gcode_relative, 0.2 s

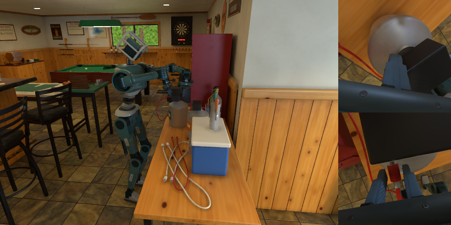R 362 108 1069, 36 -2 -93, -5 -100 0, 27. L 472 95 1082, -9 -20 -98, -76 -61 20, 0. Base. Camera 735 -1687 1605, -20 91 -36, 98 21 -1

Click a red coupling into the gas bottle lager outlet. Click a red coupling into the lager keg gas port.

T1 G91 G1 X-11.3 Y0.9 Z-2.3 A0.8 B7.7 C-0.4 S27.5
T2 G91 G1 X0.0 Y0.0 Z0.0 A0.0 B0.0 C0.0 S0.3
